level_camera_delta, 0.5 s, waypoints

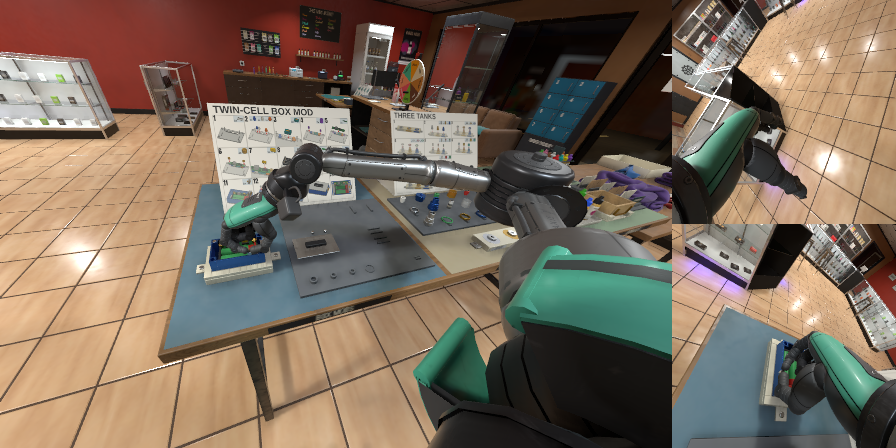R -144 328 327, -4 100 0, -100 -4 -6, 0, tips 18 37 106, 19 55 108, 6 45 63, -10 43 56, -22 42 51. L -541 95 -6, 0 100 0, 95 0 -31, 96, tips 15 12 123, 21 -106 124, 4 -106 125, -13 -107 122, -28 -104 102. Base. Head -40 30. Camera 392, 6 59 81, 100 -9 0

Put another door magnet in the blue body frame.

R431507492501527501500t501505497i501495497m500500500r500500500l500500500 L500500500500500500500
